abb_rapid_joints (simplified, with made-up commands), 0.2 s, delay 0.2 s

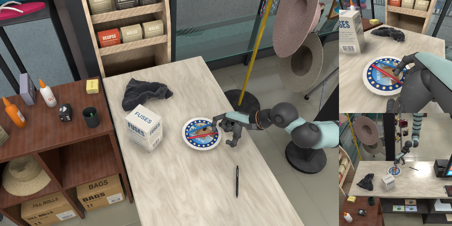R joints 9 -10 120 58 -60 19, 373 -193 36, 47 11 -87, 17 -99 -3, 32, tips 15 15 110, 24 82 117, 5 43 74, -11 40 66, -27 38 59. Torso joints 228. Base. Camera 719 257 866, -20 -58 -79, -94 33 0
MoveAbsJ [8.7,-9.6,120.2,58.4,-59.6,18.6], v10, fine, tool0;
g_MoveTo 32.4;
Set_thumb [15.4,15.2,110.0];
Set_index [23.9,81.8,116.6];
Set_middle [5.0,43.4,74.2];
Set_ring [-11.3,39.7,65.6];
Set_little [-27.1,37.8,59.3];
Set_torso [227.9];
Set_base [0.0,0.0,0.0];

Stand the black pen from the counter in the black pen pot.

MoveAbsJ [3.9,-12.6,123.0,53.6,-63.1,10.7], v150, fine, tool0;
g_MoveTo 15.7;
Set_thumb [15.4,24.2,108.3];
Set_index [22.6,66.9,109.5];
Set_middle [5.0,43.5,74.3];
Set_ring [-11.6,40.2,65.5];
